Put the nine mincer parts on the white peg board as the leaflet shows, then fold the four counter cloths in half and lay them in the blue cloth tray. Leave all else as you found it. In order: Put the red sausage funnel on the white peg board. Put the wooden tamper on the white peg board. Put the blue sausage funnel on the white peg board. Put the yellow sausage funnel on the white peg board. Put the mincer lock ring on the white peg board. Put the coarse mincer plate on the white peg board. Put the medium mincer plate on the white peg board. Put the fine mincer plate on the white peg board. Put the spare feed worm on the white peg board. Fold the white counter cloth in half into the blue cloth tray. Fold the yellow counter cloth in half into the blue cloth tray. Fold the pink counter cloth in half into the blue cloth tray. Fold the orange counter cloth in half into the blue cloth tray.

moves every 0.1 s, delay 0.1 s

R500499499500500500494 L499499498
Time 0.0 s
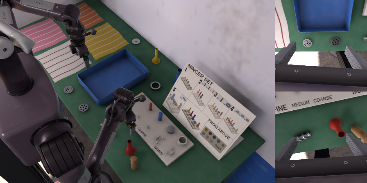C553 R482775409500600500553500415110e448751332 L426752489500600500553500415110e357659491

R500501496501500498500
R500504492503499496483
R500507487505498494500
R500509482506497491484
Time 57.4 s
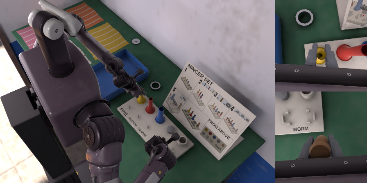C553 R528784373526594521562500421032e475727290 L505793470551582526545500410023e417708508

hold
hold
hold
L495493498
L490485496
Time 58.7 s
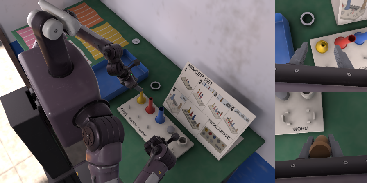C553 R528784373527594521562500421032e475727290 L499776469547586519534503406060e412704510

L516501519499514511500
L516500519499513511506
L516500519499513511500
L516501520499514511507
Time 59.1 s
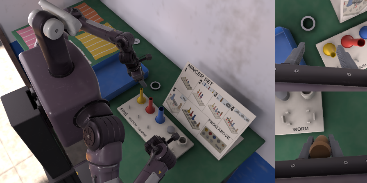C553 R528784373526594521562500421032e475727290 L506776478534594509512505401072e419702511

L516501520499514510500
L515501519499513510506e531489496
L513504517499513511500e535484495
L513509516499513510500e536485492
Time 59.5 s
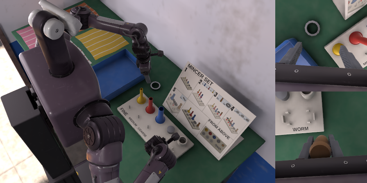C553 R528784373527594521562500421032e475727289 L513777487519598501490503401085e431699510

L513520514500512509500
L513529513502509507500
L509534509502507505500
L506532505502506503500
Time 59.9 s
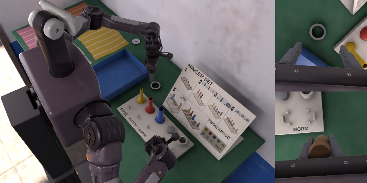C553 R528784373526594521562500421032e475727289 L519786494505600498472500404085e446696505

L504526502502504502500
L502518501501503502500
L501509501
hold
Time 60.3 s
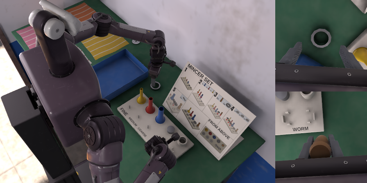C553 R528784373526594521562500421032e475727289 L522798495500600500465500406085e453701498

hold
L498499500
hold
hold
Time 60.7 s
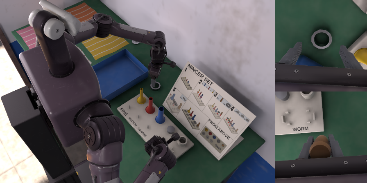C553 R528784373526594521562500421032e475727289 L522799495500600500465500406085e454701498

R503500504
R507500510
R511500516e527512516
R515501520e537509517
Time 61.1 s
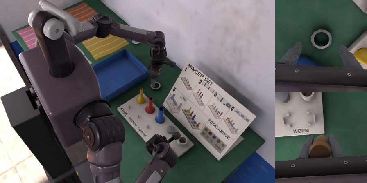C553 R529785375527594521562500421032e478729292 L522799495500600500465500406085e454701498

R519500523e543507520
R521500526e544505523
R521500527e542502525
R521500528e539499526
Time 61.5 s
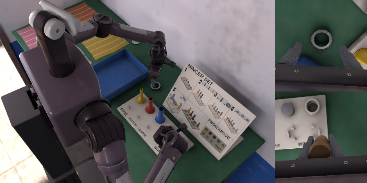C553 R538785385527594521562500421032e495732300 L522799495500600500465500406085e454701498

R521501528e535497525
R520503527e530496524
R518507522e523497519
R515511517e513500516
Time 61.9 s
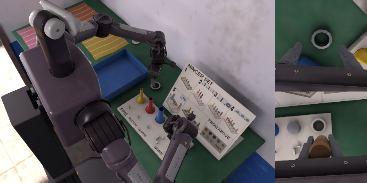C553 R548787398526594521562500421032e510731311 L522799496500600500465500406085e453701498

R510511512
R506508508
R502504504
hold
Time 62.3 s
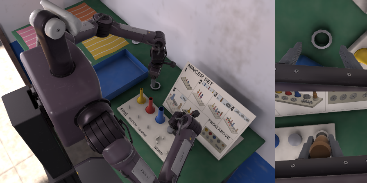C553 R553792404526594521562500421032e514731316 L522799496500600500465500406085e453701498

hold
hold
R499499500
R498499501
hold
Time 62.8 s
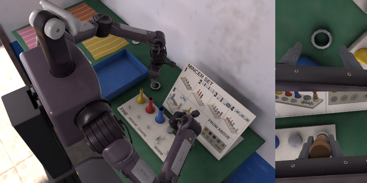C553 R553792404526594521562500421032e514732316 L522799495500600500465500406085e453701498

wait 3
R499500499
R500502499500501500500
R500503499
R499503499
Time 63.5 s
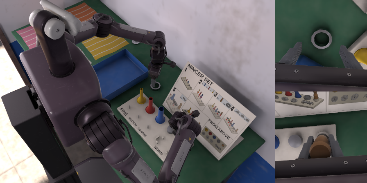C553 R553792404527594521561500421032e513732316 L522799495500600500465500406085e453701498

R499504498
R499505499
R499505500
R499505500
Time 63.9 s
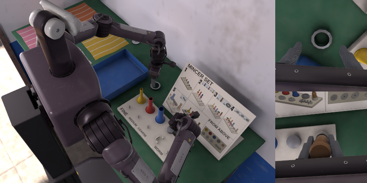C553 R553795404527594521561500421032e513732316 L522799495500600500465500406085e453701498

R499505500
R499504499
R499504499
R499505500
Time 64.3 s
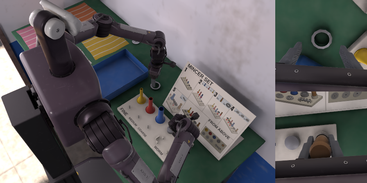C553 R554797404527594521561500421032e513732315 L522799496500600500465500406085e453701498

R498505500
R498505500
R499504499
R499503499
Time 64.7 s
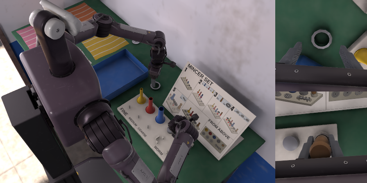C553 R553800404527594521561500421032e512732315 L522799496500600500465500406085e453701498

R499502500
R499502500
hold
hold
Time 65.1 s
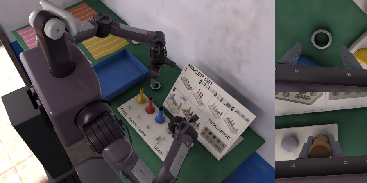C553 R554801404527594521561500421032e512732315 L522799495500600500465500406085e453701498

R499500499500500500524
hold
hold
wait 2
R499499500
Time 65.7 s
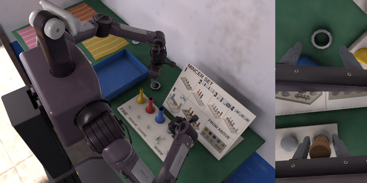C553 R554802404526594521561500421055e512732315 L522799496500600500465500406085e453701498

hold
hold
R497491498
R494483497
R492476495500500499503
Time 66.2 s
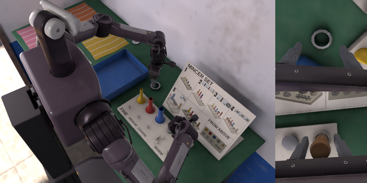C553 R553799404527594521561500421056e512732314 L522799496500600500465500406085e453701498

R490470493500500499504
R486465491e510492499
R482465489499499500500e520481495
R479474487498493501500e519477490
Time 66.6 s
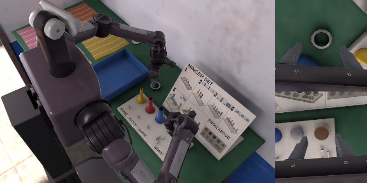C553 R548786400528594521561500421060e513730312 L522799495500600500465500406085e453701498

R477485487498486502500e513477486
R474492487498483502500e510476483
R472495486497483501500e510473483
R471497485497483501500e508472483
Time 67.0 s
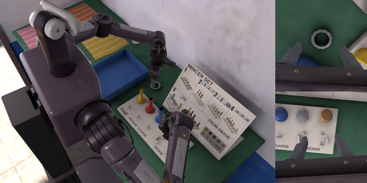C553 R537779395521595523576499435060e519719305 L522799495500600500465500406085e453701498

R470498486498483502500e503477484
R470498485498483502500
R471498485498483501500
R471498485498483501500
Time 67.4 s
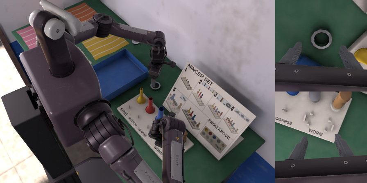C553 R525778388513596524590498457060e521708298 L522799495500600500465500406085e453701498

R470498485497483501500
R470498485497483501500
R471498485498484501500
R474498486498485501500
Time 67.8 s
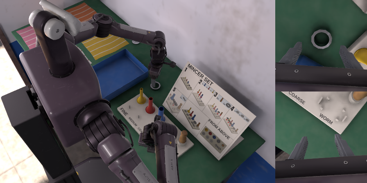C553 R512778381506597523598498483060e519703292 L522799495500600500465500406085e454701498

R477498489498487501500
R481498492498489501500e491510496
R487499494499493501500e480522495
R493500495499497501500e485517496
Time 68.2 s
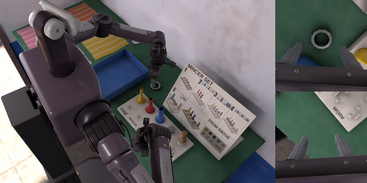C553 R503777377500598521600499501060e516701289 L522799495500600500465500406085e454701498

Re495508500
hold
hold
L499503500
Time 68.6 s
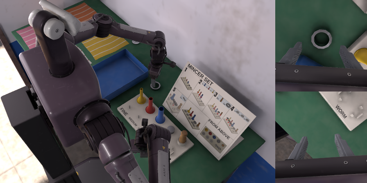C553 R502777376499598521600500503060e512705288 L522799495500600500465500406085e454701498

L498507500500500500497
L498511499
L499514499
L499517500
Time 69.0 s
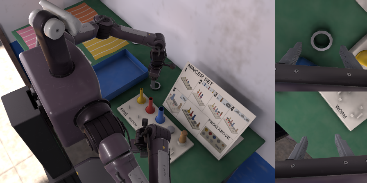C553 R502777376499598521600500503060e512705288 L522803495500600500465500406085e454702497

L499518500
L498517500500500500495
L499515500
L499512500
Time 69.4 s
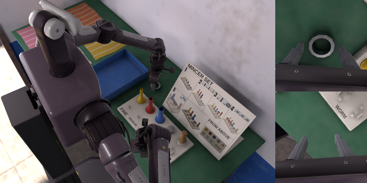C553 R502777376499598521600500503060e512705288 L522811496500600500465500406077e456706493

L498508499
L498503500
L499500500
hold
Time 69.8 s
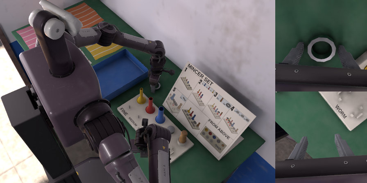C553 R502777376499598521600500503060e512705288 L522814495500600500465500406077e457708491

hold
L498499500501500500494
hold
hold
hold
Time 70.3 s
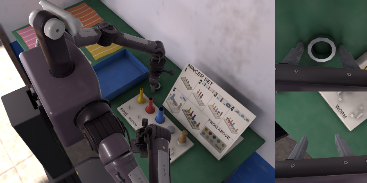C553 R502777376499598521600500503060e512705288 L522814495500600501465500406077e457708491

hold
L499499500499500499494
hold
L498499500500500500494
